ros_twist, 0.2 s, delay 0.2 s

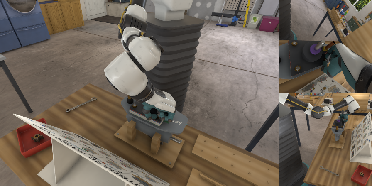R 503 -411 190, 0 1 -100, 22 98 1, 2, tips 18 35 107, 19 61 107, 6 43 73, -10 40 65, -21 39 58. Base. Camera 781 -631 562, -70 38 -61, 47 89 1

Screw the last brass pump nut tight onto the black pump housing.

twist: {linear: {x: -0.003, y: -0.006, z: 0.001}, angular: {x: -0.02, y: 0.00, z: -0.64}}
gripper: {position: 0.000}
thumb: {thumb_x: 0.012, thumb_y: 0.074, thumb_z: -0.042}
index: {index_x: 0.015, index_y: -0.057, index_z: -0.038}
middle: {middle_x: 0.000, middle_y: 0.000, middle_z: -0.008}
ring: {ring_x: 0.000, ring_y: 0.000, ring_z: -0.016}
little: {little_x: 0.001, little_y: 0.000, little_z: -0.014}
cmd_vel: {linear: {x: 0.000, y: 0.000}, angular: {z: 0.00}}
